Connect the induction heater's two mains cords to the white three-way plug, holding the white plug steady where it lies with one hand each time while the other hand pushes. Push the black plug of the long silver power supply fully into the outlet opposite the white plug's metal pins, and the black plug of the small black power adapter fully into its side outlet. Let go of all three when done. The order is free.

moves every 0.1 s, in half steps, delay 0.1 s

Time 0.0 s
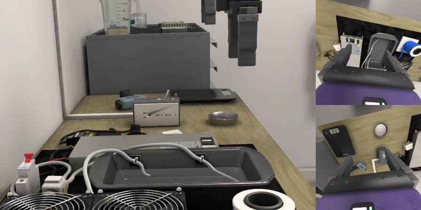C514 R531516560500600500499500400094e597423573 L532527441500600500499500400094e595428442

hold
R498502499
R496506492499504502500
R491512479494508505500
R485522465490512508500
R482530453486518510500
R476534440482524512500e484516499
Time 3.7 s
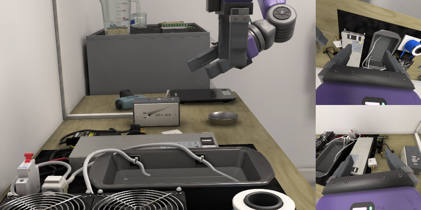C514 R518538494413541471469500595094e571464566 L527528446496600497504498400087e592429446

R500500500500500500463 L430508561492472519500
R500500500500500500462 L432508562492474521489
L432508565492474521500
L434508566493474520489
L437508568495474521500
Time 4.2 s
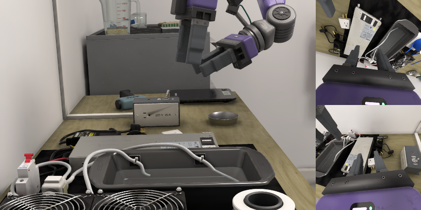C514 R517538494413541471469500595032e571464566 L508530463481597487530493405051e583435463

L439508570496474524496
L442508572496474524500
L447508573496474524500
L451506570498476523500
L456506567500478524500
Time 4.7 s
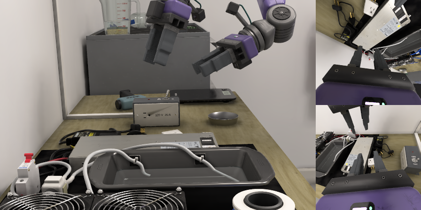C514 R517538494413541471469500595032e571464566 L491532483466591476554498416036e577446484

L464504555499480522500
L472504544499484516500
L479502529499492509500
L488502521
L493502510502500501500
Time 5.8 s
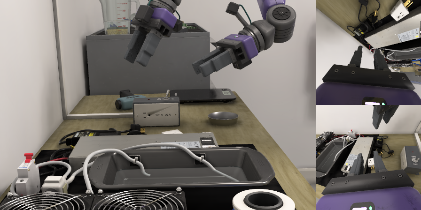C514 R518539494413541471469500595032e571465566 L481534498456584469566508426036e576460498

R500538500e500536500 L501540498e500538500
R500548500e498546499 L500546500e499544502
R500550500e498548499 L502550501e499546502
R500546500e500546500 L500546500e500544500
R500546500e500544500 L500546500e500546500
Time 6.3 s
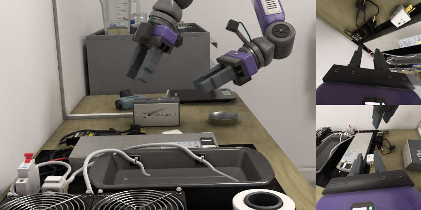C514 R517550494413541471469500595032e571475566 L481545498456584469566508426036e575470498

R500546500e500544500 L500546500e500546500
R500546500e500546500 L500546500e500546500
R500544500e499544502 L500544500e500544500
R500542500e500542500 L500542500e500542500
R500538500e500538500 L500538500e500540500
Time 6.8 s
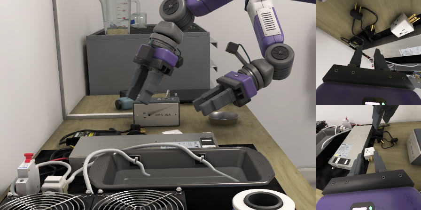C514 R517563494413541471469500595032e571488566 L481558498456584469566508426036e575483498

R500538500e500538500 L500538500e500540500
R500538500e502538501 L499538502e500540500
R500530500e503532502 L500530500e501536498
R500516500e503518502 L500516500e501522498
hold
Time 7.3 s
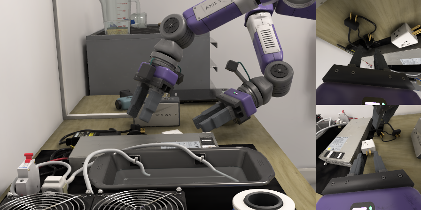C514 R517573494413541471469500595032e571498566 L481568498456584469566508426036e575494498

hold
hold
hold
R500502500
R492504497 L497510498
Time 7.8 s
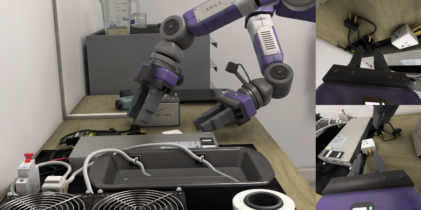C514 R517573494413541471469500595032e571499566 L481568498456584469566508426036e576494497

R477512491 L489526492
R468518490 L482536487
R468518490 L482534487498500499500
R474512492 L485526490
R480510493 L489520492
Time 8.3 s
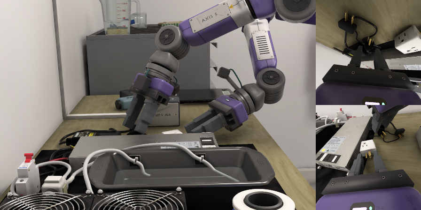C514 R511576492413541471469500595032e570502564 L478575496456584469566507426036e573503496

R488506496 L492514494
R496502499
R500502500
hold
R498502499500500500468 L500506500501500498464
hold
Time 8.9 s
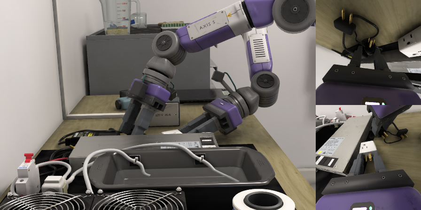C514 R509578491413541471469500595032e570504563 L476577495456584469566508426036e572507495

hold
hold
hold
hold
hold
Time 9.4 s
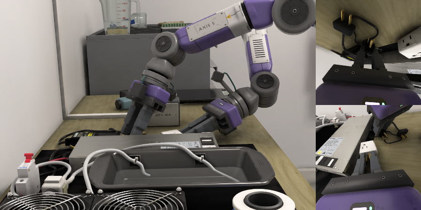C514 R508578491413541471469500595016e570504563 L476578495456585469566507426023e572508495

hold
R500500500500508500500 L504490498501514496500
R500500500500516500500 L506482495500526490500
R500502500500520500500 L509484494500532490500
R499502502500520500500 L510496492501534488500
R499502502501518498500 L510500492501534488500
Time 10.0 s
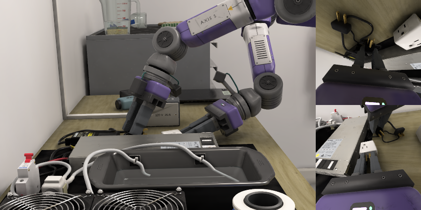C514 R508578491411540480478500598016e569505559 L477575494456587476554504416023e572500491

R500502500501518498500 L509504491501534488500
R499502502500518500500 L510506492501534488500
R499504502500516500500 L509508494501534488500
L512510494502534487500
L510512492502532490500
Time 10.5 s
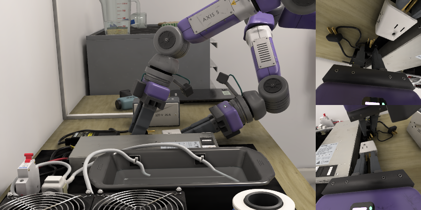C514 R508578491409540495495500600016e569508552 L480576492461592490524500403023e571496482

L506512495501524491500
L507510497500516493500
L506506499501510496500
L506504499
hold
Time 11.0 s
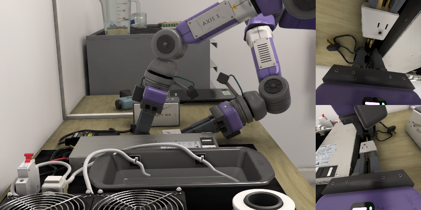C514 R508578491409540496496501600016e569508552 L482578491466594499504500400023e570497476

hold
hold
L504504501500500497500
L510506500498500496500
L512504501
L512502501
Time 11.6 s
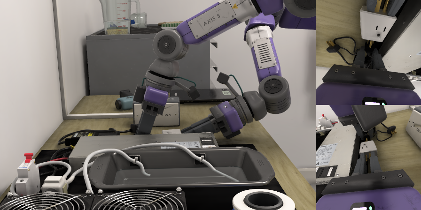C514 R508578491409540496496501600016e569508552 L483579490467594498504499400023e570496476

L513502502
L516502501
hold
hold
hold
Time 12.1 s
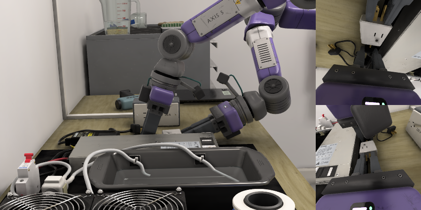C514 R508578491409540496496500600016e569508552 L486579491466594497504499400023e572492476

R496504502 L507504500501502496500
R494504501 L512504501
R492504501 L516506501502500494500
R490502500 L518506503500500493500
R487504501 L520506502
R483504500 L523506502500500493500
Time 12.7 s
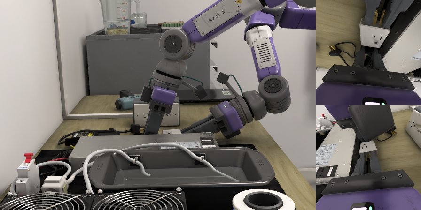C514 R508578491409541496496500600016e569508552 L488579491468595498504499400023e572491475

R482504502 L525508503501500491500
R480504501 L527510504501502488500
R477502501 L527510504
L529512503501500488500
R474502502 L529512503
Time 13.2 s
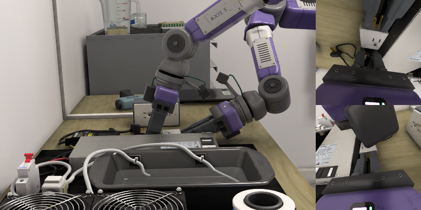C514 R508578491409541496496500600016e569508552 L489579491467594498503499400023e573489475

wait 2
R480502503 L522508503500500490500
R486502502 L515506503500500493500
R493502500 L509504501501500496500
R497502500 L503500500501500498510
R500502500 L500500500500500500509
hold
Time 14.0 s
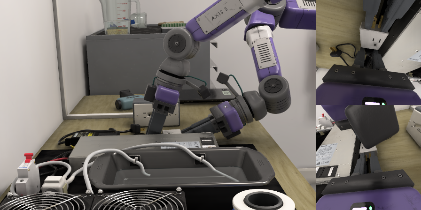C514 R508578491409541496496500600016e569508552 L489578491467594498503499400023e573488475

hold
hold
hold
L501496498
L507478500
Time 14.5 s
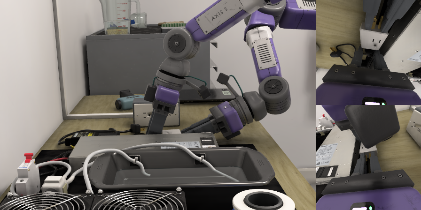C514 R508578491408540496495500600016e569508552 L489579491467594498503499400032e573488475

L508456506502498501500
L503448527502490504500
L492452550503482510516
L479468568505478513500
L470484574507474515500
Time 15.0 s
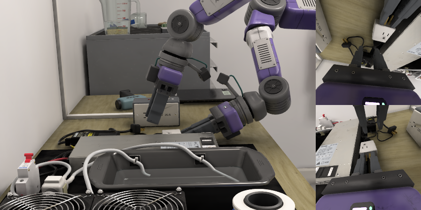C514 R508578491408540496495500600016e569508552 L489567498462593497513502401034e576482479

R502502501501492498500 L468494570505474513500
R502502501501484498500 L471498563505478513500
R500502503500482497500 L478504546503484510500
R500502500501482498500 L484508526503490507500
R500502500501480498500 L489514512
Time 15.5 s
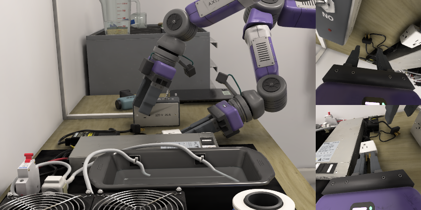C514 R508578491409540486485500599016e569507556 L482566514454588493532509406048e576490494

R501502498500480497500 L493516503
R501502498500480497500
R501502498501482498500 L498504499
L498500499
hold
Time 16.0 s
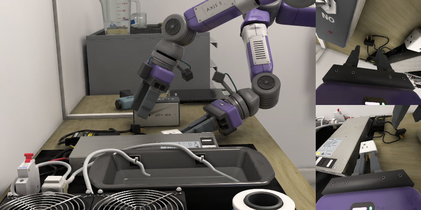C514 R508578492412539473471500596016e570505562 L481569515453588493532510406048e575493495

hold
L491516499
L482532497498500499500
L482538495
L483530496
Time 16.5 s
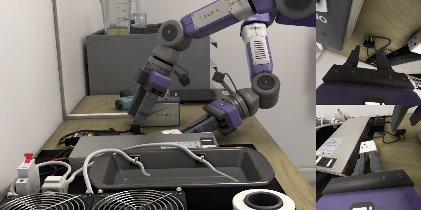C514 R508578492412539473471500596016e570505563 L478573515453588492532509406048e574499495

L487522498
L488518499
L496510499500498500500
L498502499
hold
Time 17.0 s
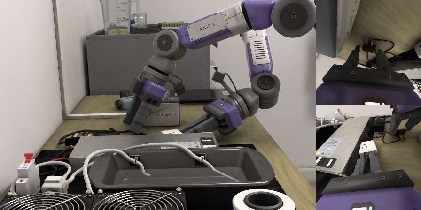C514 R508578492412539473471500596016e570505563 L476578514453588492533509406048e572509495

L500500500500500500460
L500500500500500500460
L498500499500500500460
hold
L500500500500500500462
hold
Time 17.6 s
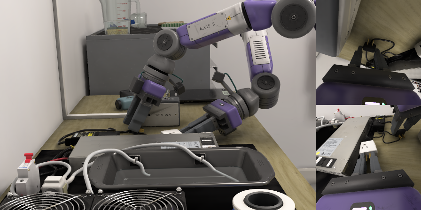C514 R508578492412539473471500596016e570505563 L475578514453588492533509406034e572509495

L500504500
L500504500
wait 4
L504494498500516497500
L511488495500530497500
L515488493498536499500
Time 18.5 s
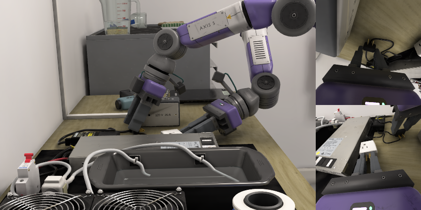C514 R508578492412539473471500596016e570505563 L476577514454588493529508404034e572507494

L513490495498536499500
L512494496500536497500
L513496495500536497500
L513498495500536497500
L515498493497534498500
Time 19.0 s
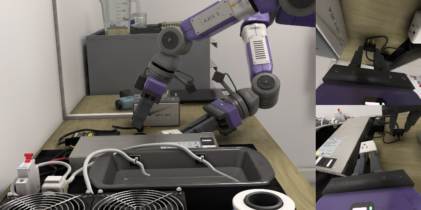C514 R508578492412540473471500596016e570505563 L480575513455589508495506400033e572495485

L515498493498534499500
L513500495500536497500
L515500493500536497500
L515500493498534499500
L515500493498534499500
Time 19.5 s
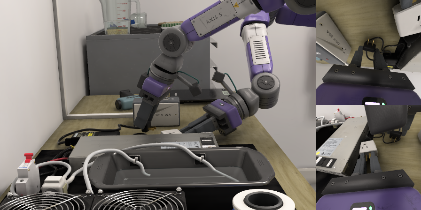C514 R508578492412540473471500596016e570505563 L484575511462590521462505408033e571494474

L516502494500536497500
L516502494500536497500
L516504494497536498500
L516504491497536498500
L516504491500536497500
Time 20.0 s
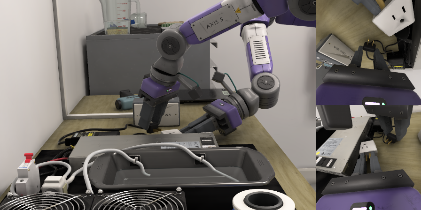C514 R508578492412540473471500596016e570505563 L488575510472591530434505425033e570496466

L517504493500536497500
L517506493498534499500
L517506493498534499500
L516506491500532497500
L512504494500526497500
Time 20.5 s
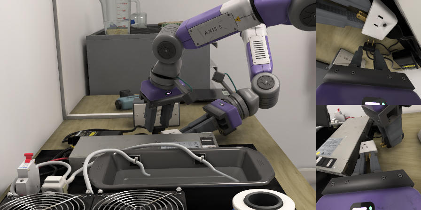C514 R508578492412540473471500596016e570505563 L493576507485592536413505451033e569501462

L508504496498518499500
L505502496
hold
hold
hold
